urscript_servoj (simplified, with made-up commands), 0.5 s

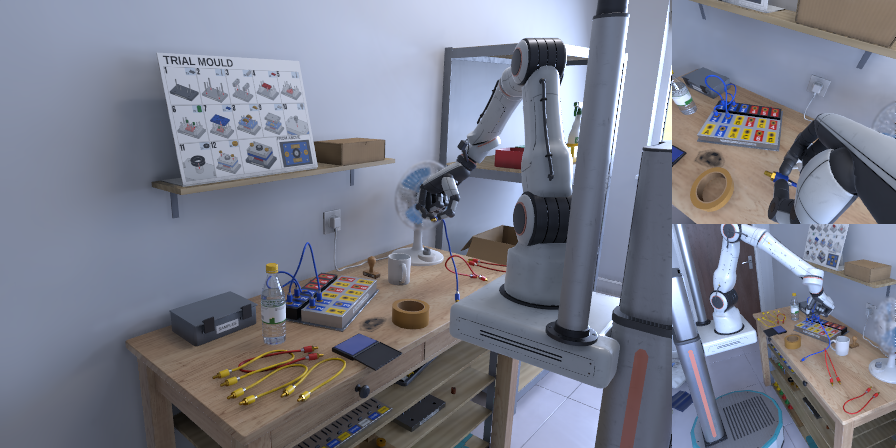R joints 47 15 110 -121 -70 135, 474 -229 262, -19 37 -91, 98 8 -18, 1, tips 25 48 155, 27 76 157, 10 64 89, -15 61 79, -31 59 72. Torso joints 555. Base. Camera -311 1085 641, 65 -71 -25, -74 -67 0
servoj([0.8162, 0.2532, 1.9244, -2.1069, -1.2135, 2.3475])
rq_move(253)
set_thumb([0.025, 0.048, 0.155])
set_index([0.027, 0.076, 0.157])
set_middle([0.010, 0.064, 0.089])
set_ring([-0.015, 0.061, 0.079])
set_little([-0.031, 0.059, 0.072])
set_torso([0.555])
set_base([0.000, 0.000, 0.0000])

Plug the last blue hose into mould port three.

servoj([0.7447, 0.1778, 1.8288, -2.1230, -1.3645, 2.5794])
rq_move(255)
set_thumb([0.029, 0.080, 0.136])
set_index([0.033, 0.047, 0.135])
set_ring([-0.014, 0.061, 0.079])
set_little([-0.031, 0.059, 0.073])
set_base([0.000, 0.000, -0.0003])
